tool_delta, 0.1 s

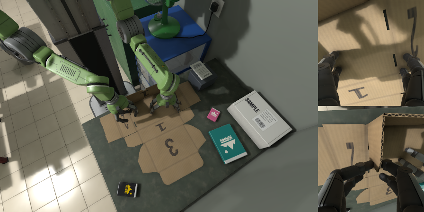R -133 748 291, 35 93 -11, 84 -26 47, 0, tips 18 0 134, 18 12 143, -18 25 147, -18 -25 147. L 49 784 348, 0 100 -1, 99 0 11, 126, tips 18 74 146, 18 -74 146, -18 -74 147, -18 74 146. Base. Camera 799, 2 91 42, 100 -2 0

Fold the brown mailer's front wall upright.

R502498505501500500500t500505498i500485493m500500500r500500500 L502499482500501501492t500493501i500507501m500506500r500494501 B500500500
